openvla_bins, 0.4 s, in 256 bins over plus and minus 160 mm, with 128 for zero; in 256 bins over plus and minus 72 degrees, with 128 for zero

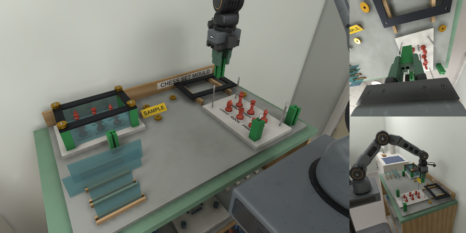R 159 -194 771, 1 81 59, 89 -27 36, 25. Base. Camera 495, -1 -81 -58

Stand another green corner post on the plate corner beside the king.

181 114 141 128 123 124 0 128 128 128
